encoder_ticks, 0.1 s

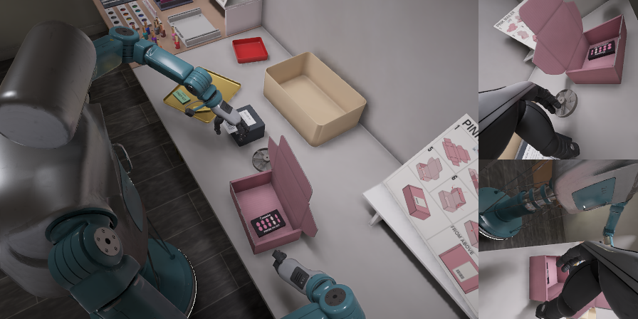R joints 38 48 -10 83 99 -104 -119, 471 -340 180, 39 30 -87, -57 82 3, 73, tips 15 3 124, 21 91 125, 4 90 125. L joints 68 54 -78 111 56 -49 22, 491 174 119, 0 -1 -100, -77 63 -1, 67, tips 15 -6 125, 21 -88 125, 4 -88 125. Torso joints 302. Base. Camera 229 -534 1030, 22 53 -81, 93 -38 1
2483,2596,1939,2996,3169,869,697,73,15,3,124,21,91,125,4,90,125,2822,2662,1159,3312,2690,1486,2304,67,15,-6,125,21,-88,125,4,-88,125,302,0,0,2048

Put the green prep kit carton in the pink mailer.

2483,2597,1940,2998,3169,868,699,73,15,3,124,21,91,125,4,90,125,2802,2739,1180,3323,2677,1493,2351,68,15,-5,124,21,-88,125,4,-88,125,302,0,0,2048
